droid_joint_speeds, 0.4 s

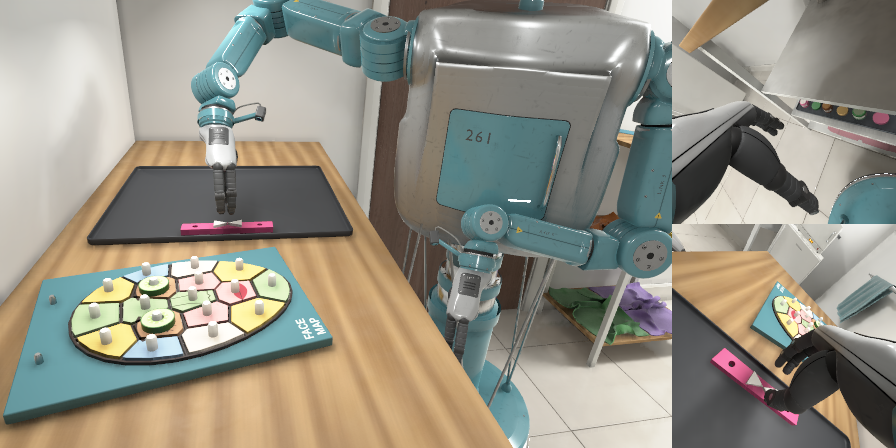R joints 72 119 -90 122 118 -30 -48, 310 -466 865, 1 0 -100, 87 49 0, 34, tips 15 22 124, 24 71 126, 6 71 125. L joints 16 10 -75 109 -20 -93 73, 267 -21 654, -14 0 -99, -99 0 14, 96, tips 15 12 123, 21 -106 124, 4 -106 125. Torso joints 240. Base. Camera 975 -53 1181, -87 -26 -42, -31 95 6

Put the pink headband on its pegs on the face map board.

[-0.01, -0.10, -0.17, -0.05, -0.02, 0.16, -0.08, 0.64, 0.000, 0.000, 0.000, 0.000, 0.000, 0.000, 0.000, 0.000, 0.000, 0.00, 0.00, 0.00, 0.00, 0.00, 0.00, 0.00, 0.00, 0.000, 0.000, 0.000, 0.000, 0.000, 0.000, 0.000, 0.000, 0.000, 0.000, 0.000, 0.000, 0.000]
